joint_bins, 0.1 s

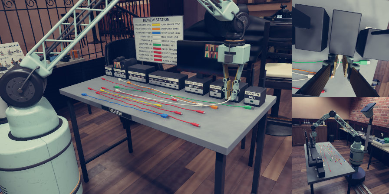R joints 31 47 84 0 50 -30, 785 -453 47, -2 1 -100, -1 -100 -1, 16. Torso joints 17. Base. Camera -250 -875 466, 67 65 -36, 67 -74 -8

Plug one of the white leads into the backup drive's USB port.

129 127 130 128 127 127 1 128 128 128 128
